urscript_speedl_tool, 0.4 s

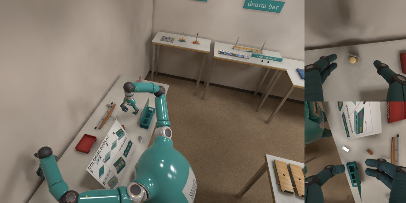R -109 996 979, 1 100 0, -90 1 43, 42, tips 0 -30 129, 12 29 130, -12 29 131. L -602 1154 609, -28 95 14, 42 -1 91, 88, tips 0 54 146, 12 -52 147, -12 -52 147. Base. Camera 1307, 4 67 74, 100 -6 0

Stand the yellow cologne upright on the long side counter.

speedl(in_tool([0.000, 0.000, 0.000, 0.00, 0.00, 0.00]), a=5) # right
rq_move(169) # right
set_thumb([0.000, 0.000, 0.000]) # right
set_index([0.000, 0.000, 0.000]) # right
set_middle([0.000, 0.000, 0.000]) # right
speedl(in_tool([-0.015, -0.011, 0.037, -0.10, 0.00, 0.33]), a=5) # left
rq_move(97) # left
set_thumb([0.000, -0.017, 0.001]) # left
set_index([0.000, 0.011, 0.000]) # left
set_middle([0.000, 0.011, 0.000]) # left
set_base([0.000, 0.000, 0.000])
